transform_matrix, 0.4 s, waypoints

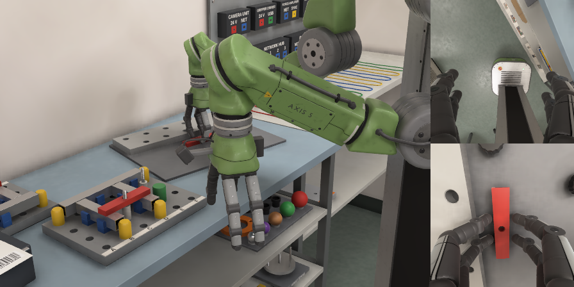R 256 -584 27, 0 0 -100, -38 92 0, 29, tips 19 -23 147, 18 23 147, -18 23 147, -18 -23 147. L 373 108 154, 0 0 -100, 0 -100 0, 126, tips 18 74 147, 18 -74 147, -18 -74 147, -18 74 147. Base. Camera 603 868 606, -24 -90 -38, -96 26 -2
right matrix: -0.925 -0.381 -0.001 0.256 -0.381 0.925 -0.004 -0.584 0.002 -0.003 -1.000 0.027; gripper: 0.029; thumb: 0.019 -0.023 0.147; index: 0.018 0.023 0.147; middle: -0.018 0.023 0.147; ring: -0.018 -0.023 0.147
left matrix: 1.000 0.000 -0.002 0.373 0.000 -1.000 0.002 0.108 -0.002 -0.002 -1.000 0.154; gripper: 0.126; thumb: 0.018 0.074 0.147; index: 0.018 -0.074 0.147; middle: -0.018 -0.074 0.147; ring: -0.018 0.074 0.147
base: 0.000 0.000 0.000

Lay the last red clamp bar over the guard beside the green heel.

right matrix: -0.925 -0.381 -0.001 0.253 -0.381 0.925 -0.004 -0.574 0.002 -0.003 -1.000 0.027
left matrix: 1.000 0.000 -0.001 0.373 0.000 -1.000 0.000 0.109 -0.001 0.000 -1.000 0.154
